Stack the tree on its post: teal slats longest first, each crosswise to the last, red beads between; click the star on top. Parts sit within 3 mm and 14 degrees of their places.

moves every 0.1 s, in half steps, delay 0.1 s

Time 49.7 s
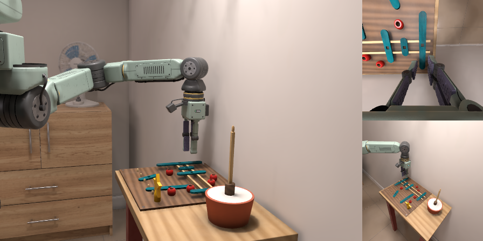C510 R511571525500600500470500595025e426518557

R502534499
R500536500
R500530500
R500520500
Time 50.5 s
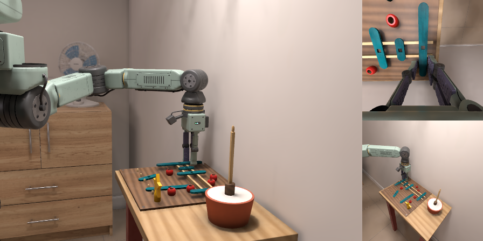C510 R511580525500600500470500595025e427522557

hold
R500500500
hold
hold
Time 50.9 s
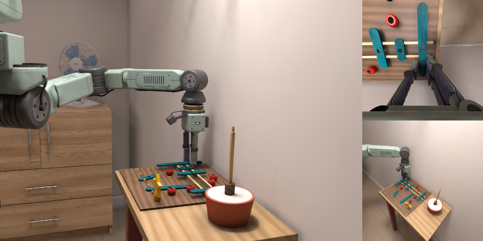C510 R511580525500600500470500595018e427522557

R500500500500500500492
hold
hold
R500480500500498500500
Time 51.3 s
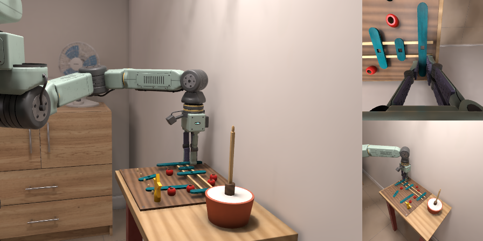C510 R511580525500600500470500595017e427522557

R500458500500492500500
R502442496500482500500
R505434486500472500500
R508434467498466501500
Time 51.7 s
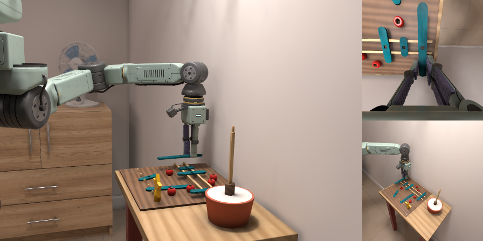C510 R511572525500600500463500593017e427518557

R513440448500464500500
R516446438501464502500
R517448432500462500500
R517448432500462500500
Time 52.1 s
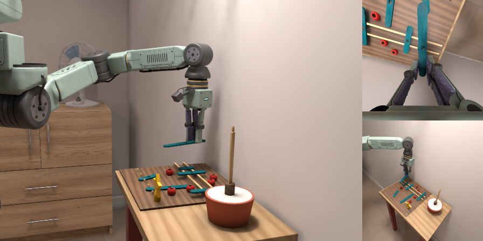C510 R514559515500600500441500580017e432509553

R517448432500462500500
R517448432498462501500
R517448432499462498500
R517448432499462498500
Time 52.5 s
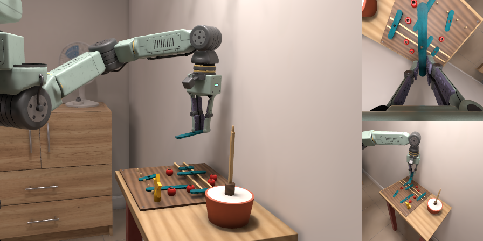C510 R517548501500600500420499560017e441501546

R518450434500464500500e539474461
R518450434500464500500e546486461
R517454432500464500500e541480457
R518456427500462500500e541478452
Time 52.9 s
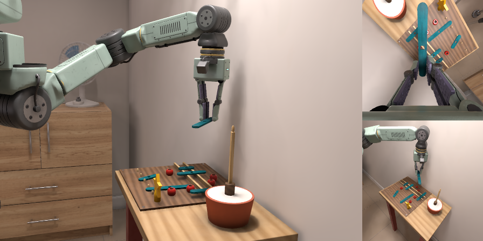C510 R521537486500600500407500536017e449494537

R518464424500462500500e549492451
R520474423499462498500e547494450
R521484422500462500500
R521490417500462500500e541488442
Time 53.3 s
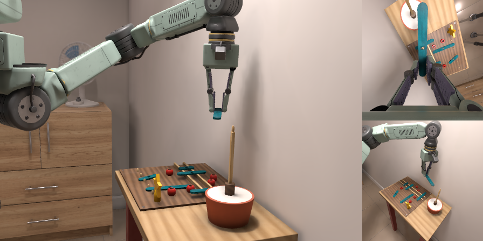C510 R525529470500600500400500509017e459491527

R519496418499466498500e546508448
R517502430499470498500e539512456
R514508445499474498500
R510510463500482500500
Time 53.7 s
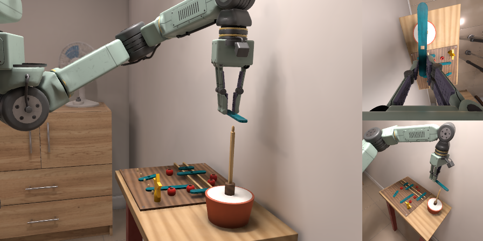C510 R530528452500600500402500481017e470491513

R506508478500488500500
R503506490
hold
hold
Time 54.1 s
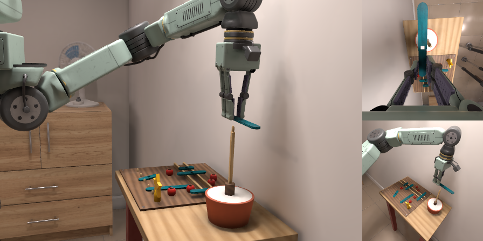C510 R531529448500600500404500473017e471491510

hold
R490500497
R481502494
R478506494502502499500
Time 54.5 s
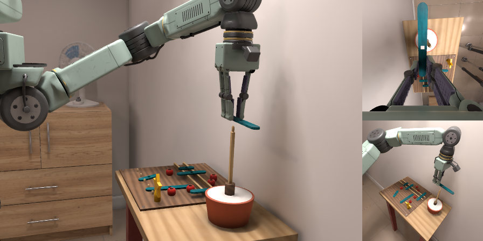C510 R530529447500600500404500473017e471491511

R482510496
R490512497
R499514498
R500516500
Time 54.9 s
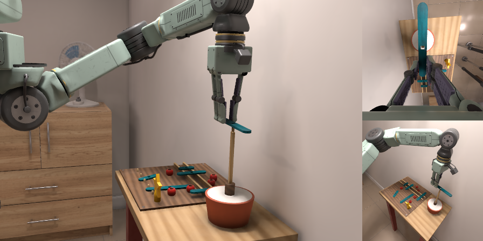C510 R527531446500600501403501474017e469491513

R500516500
R500516500
R500518500
R500524500
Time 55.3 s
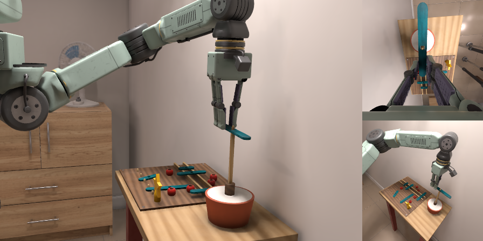C510 R527535446500600501403500474017e470493514

R500532500
R500546500
R500560500
R500568500
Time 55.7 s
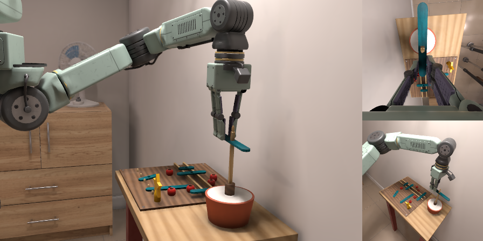C510 R527542446500600501403500474017e471495515

R500568500
R500566500
R500558500
R500542500
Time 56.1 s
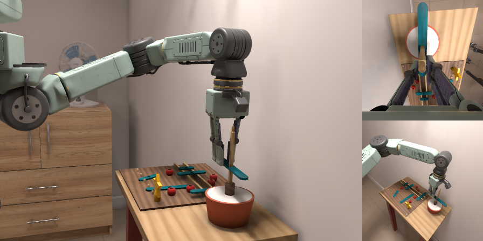C510 R527558446500600501403500474017e473503518

R500526500500500500516
R500514500
hold
hold
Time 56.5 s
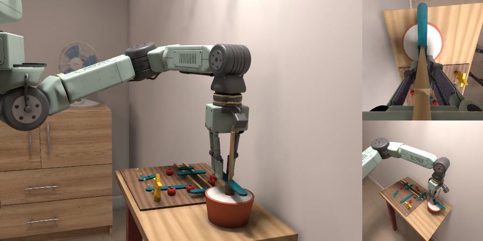C510 R527563446500600501403500474021e473505518

hold
hold
hold
hold
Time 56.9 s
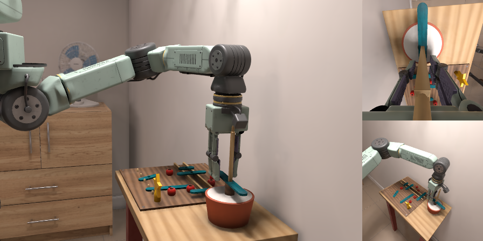C510 R527563446500600501403500474034e473505518

R500482500
R500468503499502498500
R494470515497504500500
R484484532496508501500
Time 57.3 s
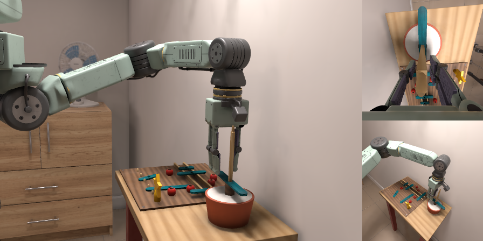C510 R527559447501600500403501475034e472503518

R473498555491514502500
R463510575488518501500
R458516588488520501500
R456516592488522501500
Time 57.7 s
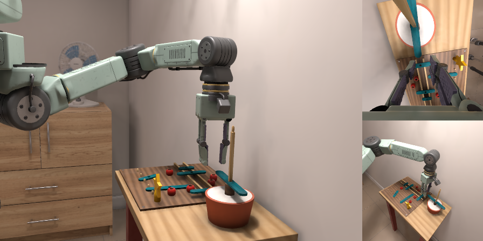C510 R519559462500600493401499488034e460507534

R453518595488522501500
R455518591488522501500
R456518592488522501500
R455518593487522502500
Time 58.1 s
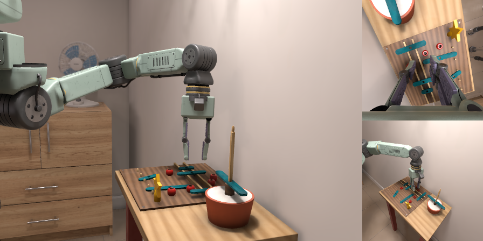C510 R509563482498599484400499504034e442516550

R454518592487520502500
R457518589488520501500
R460518584491520502500
R467518572491518502500
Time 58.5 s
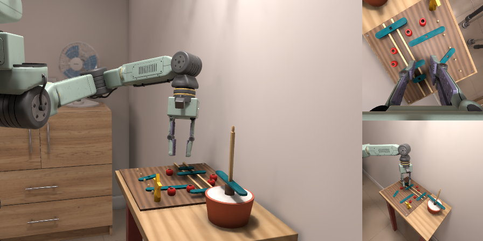C510 R501566499495597476402500518034e429524557

R474518552493512500500
R481518532496508501500
R490522513498506501500
R497522500
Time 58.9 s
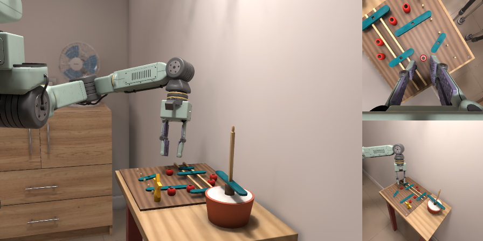C510 R495570509493596471404501526034e419531560

R499514496
hold
hold
hold
R499512496
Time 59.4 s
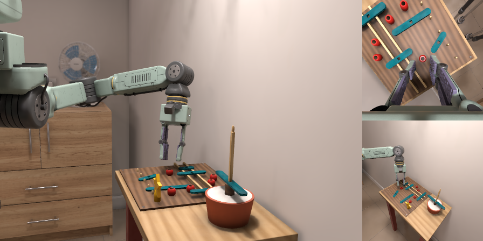C510 R495573509492596472404500527034e418532560

R498524491
R497532490
R497532490
R497526492
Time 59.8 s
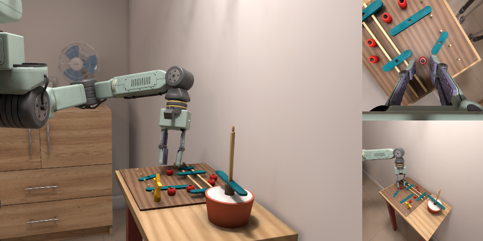C510 R495577507492596472404500527034e418535560

R498518494
R500510497
hold
hold
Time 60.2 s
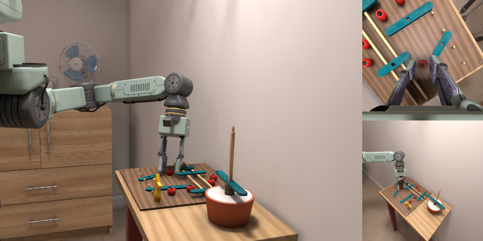C510 R495581506492596472404500527034e418537560

R500500500500500500481
hold
hold
hold
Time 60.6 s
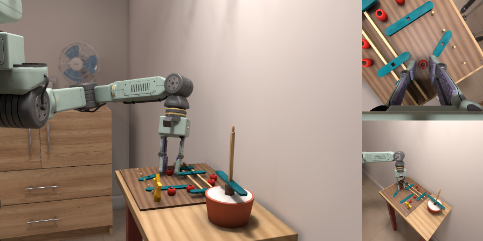C510 R495581506492596472404500527027e418537560

hold
hold
hold
hold
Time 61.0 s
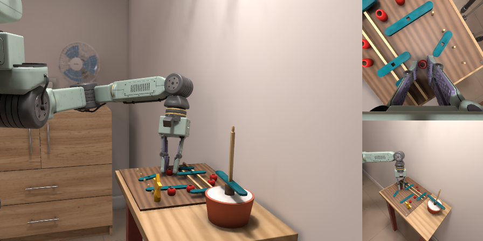C510 R495581506492596472404500527020e418537560

R500500500500500500490
hold
hold
hold
hold
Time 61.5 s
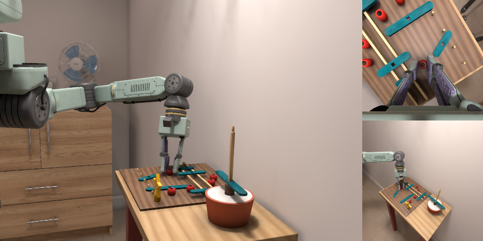C510 R495581506492596472404500527020e418537560

R501482504
R502462506
R508450494
R515446476
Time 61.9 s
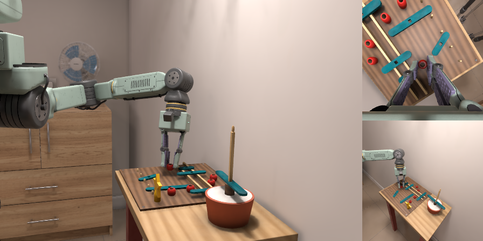C510 R495576506493596472404500527020e418535560

R525440456
R530432440
R534428435
R535428434
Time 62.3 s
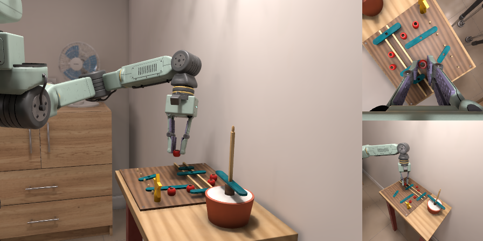C510 R501561495492596472404500527020e431524556

R535428434
R535428434
R535428434
R534428432
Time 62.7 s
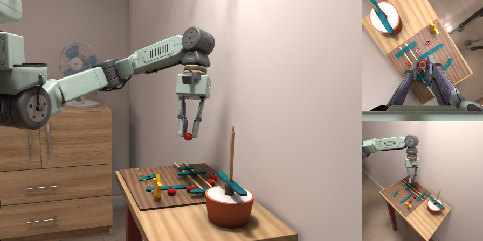C510 R508547482492596472404500527020e441517551

R536432431
R537438430
R543450423
R545460417
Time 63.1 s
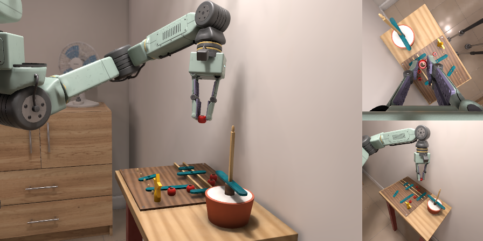C510 R516533467492596472404500527020e454507540

R546478414
R547490415
R542496426
R533500441
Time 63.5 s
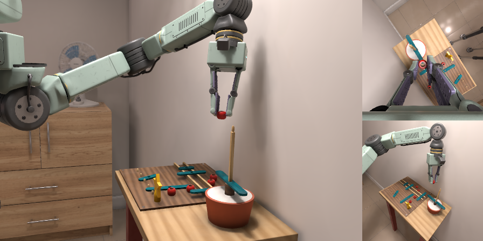C510 R526528449492596472404499527020e467502525

R523502460
R515502474
R508500487
hold
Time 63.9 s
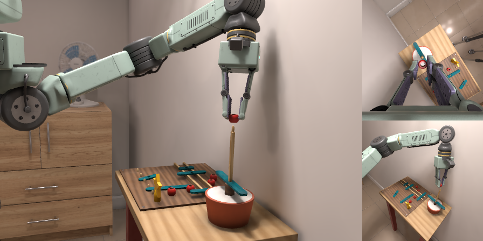C510 R530528441492596472404500527020e473501516

hold
hold
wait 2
R498502491
R494504482e500492493
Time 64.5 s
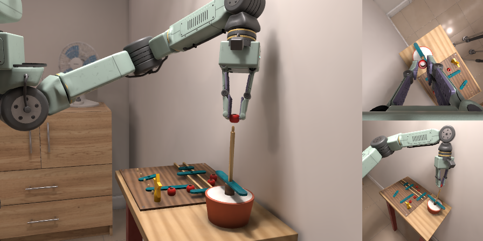C510 R531528441492596472404500527020e473501516

R494508482
R497510490
R499514496
R500516500
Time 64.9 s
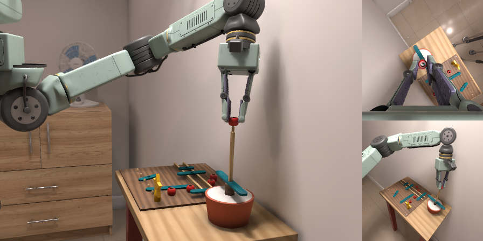C510 R530530438492596472404500527020e473501515

R500516500
R500514500
R500516500
R500518500
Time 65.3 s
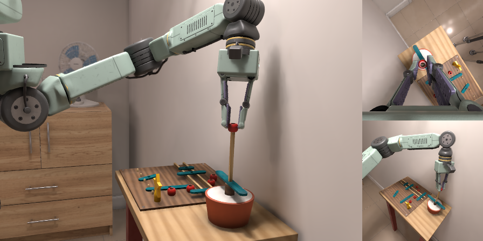C510 R530533438492596472404500527020e473502516

R500524500
R500532500
R500546500
R500558500
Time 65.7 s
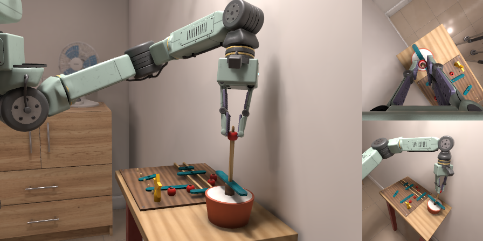C510 R530539438492596472404500527020e474506518

R501562502
R500564500
R500560500
R500552500
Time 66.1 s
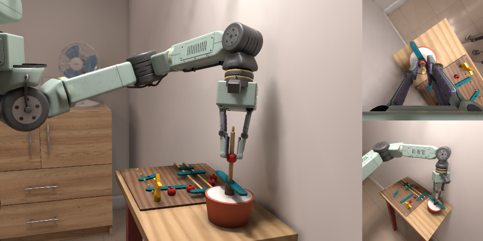C510 R530551438492596472404500527020e474511520

R500538500
R498526501500500500514
R500512500
hold
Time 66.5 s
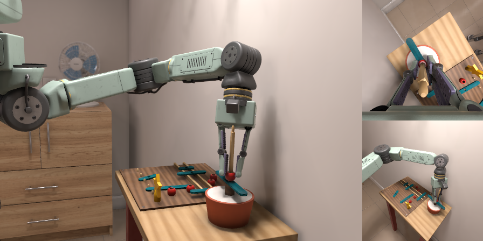C510 R530560438492596472404500527022e474515521

R500500500
hold
hold
hold
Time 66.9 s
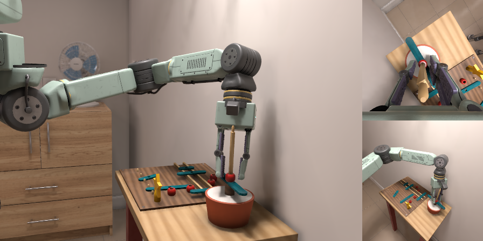C510 R530561438492596472404500527034e474515521

hold
R500480500502502499500
R500456500502506499500
R500428500502514496500
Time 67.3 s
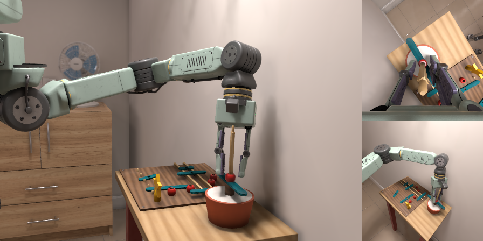C510 R530558438492596472404500528034e474515521

R500412500504522495500
R498404501507528492500
R497400502508530494500
R491410512506528495500
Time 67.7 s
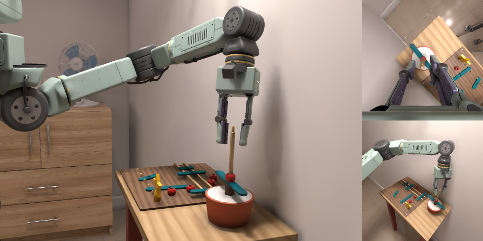C510 R529539438492597477410503544034e475506516

R485428524505524496500
R475462541504522495500
R467494552505522494500
R460530560506524495500
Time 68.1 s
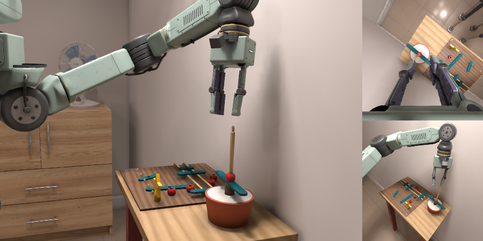C510 R525527444492598482420505559034e472499515

R458554564506528495491
R461572561506530495500
R463578557506530495500
R465578553506530495500e462536556
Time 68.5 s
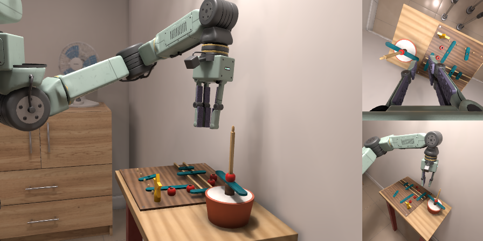C510 R517539458494599488434505575025e465505528

R465578553508530494500e449510553
R463578555508530494500e447508549
R465576553506530495500e453530547
R465578551506530495500e456542545
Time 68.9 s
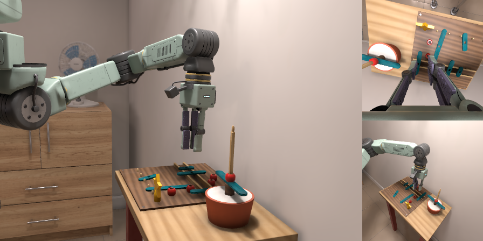C510 R509556469497600494453504588025e456510540

R467574547505526494500e455542541
R475560536504522495500
R483550528503516498500
R491538514504510499500
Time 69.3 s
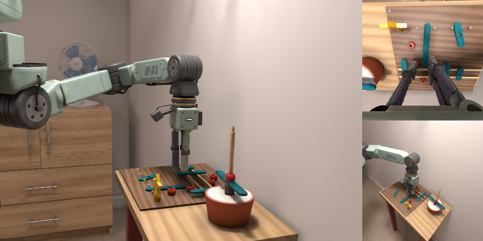C510 R503570478500600498470502595025e446519548

R498526504
R500514500
hold
hold
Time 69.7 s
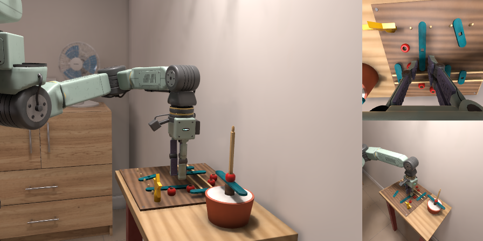C510 R502575479500600499473501596025e445522550

hold
R499510498
R498520497
R499528498
R499528498
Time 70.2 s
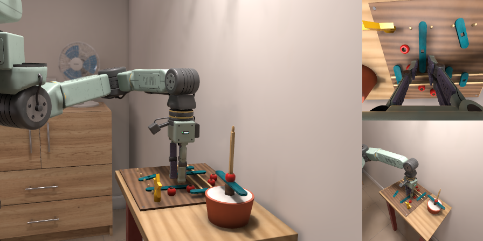C510 R502578479500600499473501596025e445523550

R500524500
R499518498
R500508500
hold
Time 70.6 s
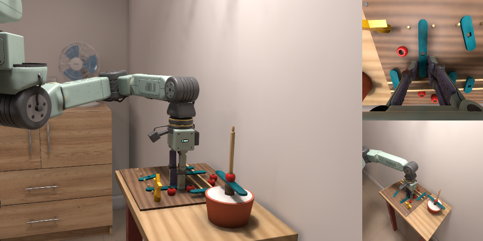C510 R502583479500600499473501596025e445525550

hold
R500500500501500502488
hold
hold
hold
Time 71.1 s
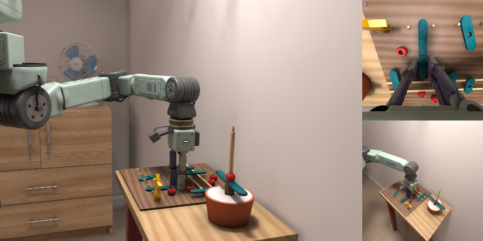C510 R502583479499600500473500596022e446525550

hold
R500500500500500500492
R500500500500500500492
hold
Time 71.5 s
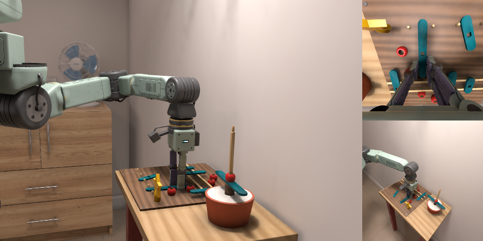C510 R502583479499600500473500596018e446525550

hold
hold
R500480500
R503456498
R514438485
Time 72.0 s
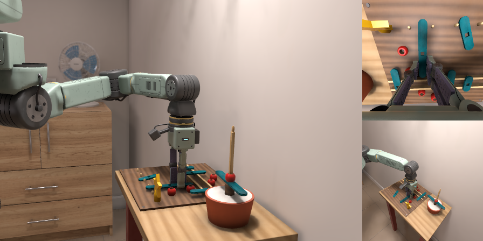C510 R502580479500600500473500596017e446525550

R525430469
R533422458
R538416454
R540410450
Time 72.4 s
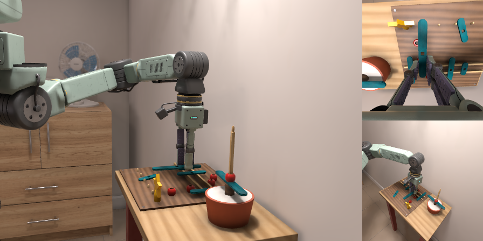C510 R508562471499600500473500596017e455514542

R539414451
R539416451
R540412450
R541416452
